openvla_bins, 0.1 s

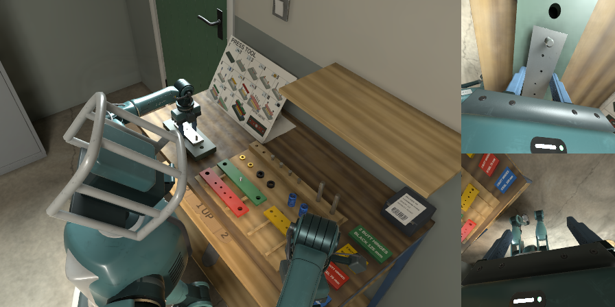R 136 278 737, 0 71 71, 14 70 -70, 110. L -174 -91 1519, 0 71 71, 81 -42 42, 48. Base. Camera 1055, 0 -70 -71

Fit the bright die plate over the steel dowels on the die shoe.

128 128 128 128 128 128 255 128 128 129 129 128 128 136 128 128 128
